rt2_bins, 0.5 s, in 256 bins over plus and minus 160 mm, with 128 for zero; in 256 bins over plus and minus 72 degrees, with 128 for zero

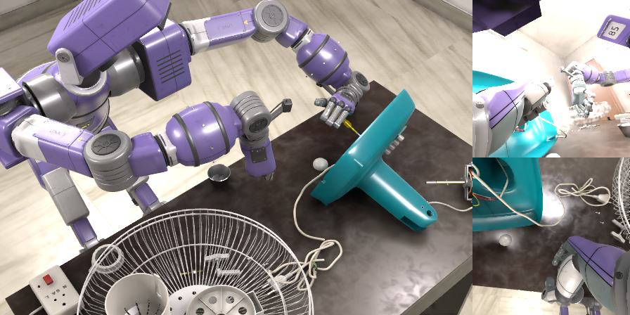R 439 260 88, -61 39 -69, 65 -24 -72, 16, tips 17 25 106, 17 68 107, 6 44 74, -10 40 66. L 464 421 86, 25 -90 -36, -45 22 -87, 0, tips 54 -100 78, 23 -46 56, 5 -44 52, -13 -42 47. Camera 1203 -369 1143, -55 40 -73, 61 79 -3

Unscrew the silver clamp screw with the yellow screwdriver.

0 128 128 128 128 128 128 214 128 128 128 128 128 128 128 128 128 128 128 128 128 127 127 128 128 128 255 128 128 128 128 128 128 128 128 128 128 128 128
